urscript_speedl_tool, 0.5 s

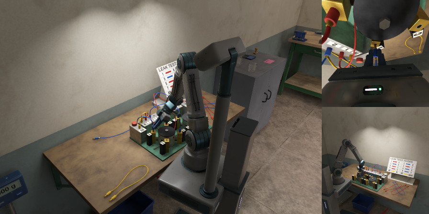R -25 954 1341, -57 81 -15, 26 0 -97, 13. Base. Camera 1094, 1 52 86, 100 -1 0

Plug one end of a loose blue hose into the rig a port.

speedl(in_tool([0.013, 0.000, 0.018, 0.02, 0.01, 0.00]), a=5)
rq_move(255)
set_base([0.000, 0.000, 0.000])
